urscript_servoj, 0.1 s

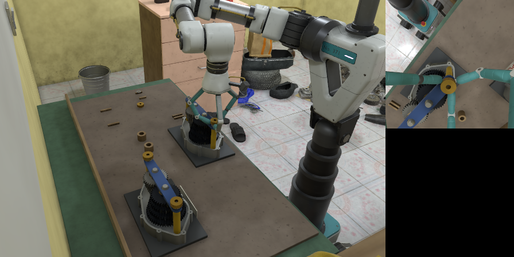R joints 110 46 -99 115 -79 87 -119, 424 -118 974, 0 0 -100, 99 12 0, 26, tips 0 -22 167, 18 10 166, -12 11 165. Torso joints 314. Base. Camera 912 560 1563, -42 -70 -57, -86 51 1
servoj([1.9125, 0.7997, -1.7360, 2.0051, -1.3813, 1.5242, -2.0765])
rq_move(216)
set_thumb([0.000, -0.022, 0.167])
set_index([0.018, 0.010, 0.166])
set_middle([-0.012, 0.011, 0.165])
set_torso([0.314])
set_base([0.000, 0.000, 0.0000])

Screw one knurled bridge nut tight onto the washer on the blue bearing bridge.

servoj([1.8808, 0.7964, -1.6990, 2.0019, -1.3933, 1.5474, -2.6711])
rq_move(221)
set_index([0.019, 0.010, 0.167])
set_middle([-0.007, 0.009, 0.163])
set_base([0.000, 0.000, 0.0001])
